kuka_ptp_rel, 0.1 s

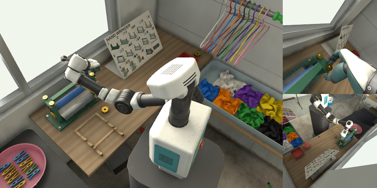R joints 54 -6 57 -43 -104 77, 612 -280 197, 2 0 -100, 9 -100 1, 37, tips 13 19 125, 24 71 125, 6 72 126, -10 41 66, -21 39 59. Torso joints 364. Base. Camera -99 468 1255, 29 -55 -78, -89 -46 0

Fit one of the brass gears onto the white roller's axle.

GRIP(35.2)
SET_base({forward 0.3, left -0.2, turn_left -0.01})
